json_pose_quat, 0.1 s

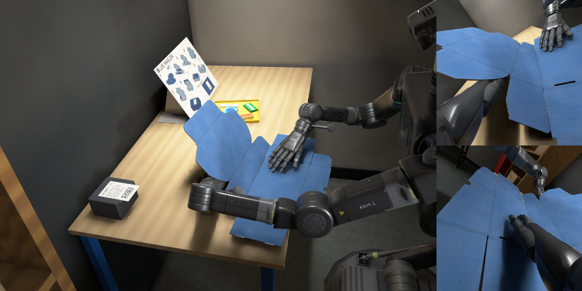R 427 -132 771, 10 17 -98, 43 88 20, 31, tips 56 104 74, 28 144 93, 2 156 98, -19 145 97, -40 123 85. L 638 134 812, -5 -29 -96, -30 92 -26, 30, tips 54 -104 76, 26 -144 96, 5 -153 102, -18 -145 98, -40 -123 85. Base. Camera 328 971 1649, 27 -78 -57, -96 -27 -9
{"right": {"position": [0.427, -0.132, 0.771], "rotation": [0.032, 0.227, 0.969, 0.094], "gripper": 0.031, "thumb": [0.056, 0.104, 0.074], "index": [0.028, 0.144, 0.093], "middle": [0.002, 0.156, 0.098], "ring": [-0.019, 0.145, 0.097], "little": [-0.040, 0.123, 0.085]}, "left": {"position": [0.638, 0.134, 0.812], "rotation": [0.048, 0.144, -0.978, 0.141], "gripper": 0.030, "thumb": [0.054, -0.104, 0.076], "index": [0.026, -0.144, 0.096], "middle": [0.005, -0.153, 0.102], "ring": [-0.018, -0.145, 0.098], "little": [-0.040, -0.123, 0.085]}, "base": [0.000, 0.000, 0.000]}

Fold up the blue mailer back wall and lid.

{"right": {"position": [0.423, -0.132, 0.761], "rotation": [0.017, 0.221, 0.973, 0.065], "gripper": 0.016, "thumb": [0.056, 0.103, 0.074], "index": [0.027, 0.144, 0.096], "middle": [0.005, 0.144, 0.111], "ring": [-0.017, 0.142, 0.101]}, "left": {"position": [0.616, 0.106, 0.840], "rotation": [0.115, 0.117, -0.975, 0.148], "thumb": [0.055, -0.104, 0.074], "index": [0.026, -0.144, 0.097]}}
